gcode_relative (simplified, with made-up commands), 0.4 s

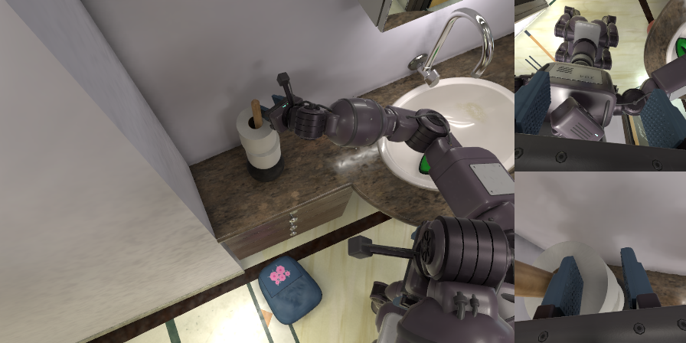R 788 -420 342, 77 -34 -54, -45 -89 -8, 42. L 386 -54 676, 0 0 -100, 0 -100 0, 94. Camera 530 89 1296, 21 -31 -93, -92 -38 -8

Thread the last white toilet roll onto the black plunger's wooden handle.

T1 G91 G1 X-54.5 Y-16.2 Z34.9 A0.4 B-0.3 C0.1 S81.8
